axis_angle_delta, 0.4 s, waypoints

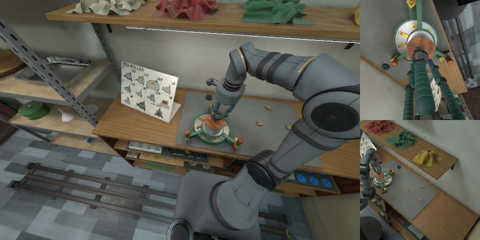R 425 63 199, 12 0 -99, -98 -16 -11, 48. Base. Camera 13 182 675, 58 11 -81, 18 -98 0

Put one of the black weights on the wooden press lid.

position: 0.0 0.0 -0.9; gripper: 3.9
base: 0.0 0.0 0.0
